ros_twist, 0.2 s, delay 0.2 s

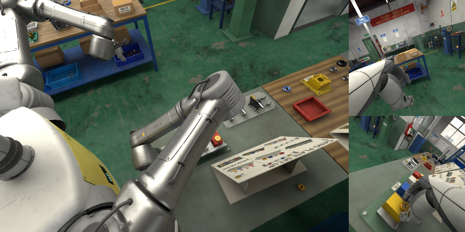R 354 -54 111, 0 0 -100, 98 -18 0, 32, tips 15 26 135, 26 75 135, 7 75 135, -11 44 71. L 499 423 359, 35 15 -93, -25 -94 -24, 33, tips 15 -26 134, 26 -75 135, 7 -75 135, -11 -43 71. Base. Camera 216 -300 880, 33 44 -84, 71 -70 -9

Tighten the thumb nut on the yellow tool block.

right_twist: {linear: {x: -0.005, y: 0.002, z: 0.001}, angular: {x: -0.02, y: 0.01, z: 1.09}}
right_gripper: {position: 0.032}
right_thumb: {thumb_x: 0.000, thumb_y: 0.000, thumb_z: 0.000}
right_index: {index_x: 0.000, index_y: 0.000, index_z: 0.000}
right_middle: {middle_x: 0.000, middle_y: 0.000, middle_z: 0.000}
right_ring: {ring_x: 0.000, ring_y: 0.000, ring_z: 0.000}
left_twist: {linear: {x: 0.000, y: 0.000, z: 0.000}, angular: {x: 0.00, y: 0.00, z: 0.00}}
left_gripper: {position: 0.033}
left_thumb: {thumb_x: 0.000, thumb_y: 0.000, thumb_z: 0.000}
left_index: {index_x: 0.000, index_y: 0.000, index_z: 0.000}
left_middle: {middle_x: 0.000, middle_y: 0.000, middle_z: 0.000}
left_ring: {ring_x: 0.000, ring_y: 0.000, ring_z: 0.000}
cmd_vel: {linear: {x: 0.000, y: 0.000}, angular: {z: 0.00}}
